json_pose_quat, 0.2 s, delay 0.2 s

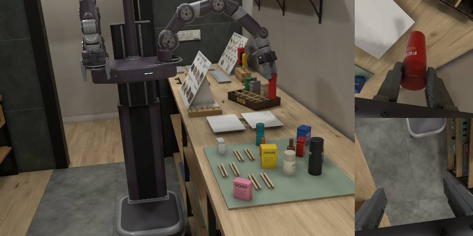R 306 -165 316, 0 0 -100, 0 100 0, 94. L 162 705 208, 30 19 -94, -55 84 -1, 39. Base. Camera 2012 41 705, -94 8 -34, 11 99 -7
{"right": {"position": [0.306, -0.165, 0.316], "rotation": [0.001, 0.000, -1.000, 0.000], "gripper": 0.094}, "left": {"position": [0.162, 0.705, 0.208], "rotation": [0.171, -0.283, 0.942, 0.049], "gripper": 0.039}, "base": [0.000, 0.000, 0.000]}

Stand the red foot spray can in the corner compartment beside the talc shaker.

{"left": {"position": [0.067, 0.734, 0.206], "rotation": [0.171, -0.291, 0.940, 0.050], "gripper": 0.033}}
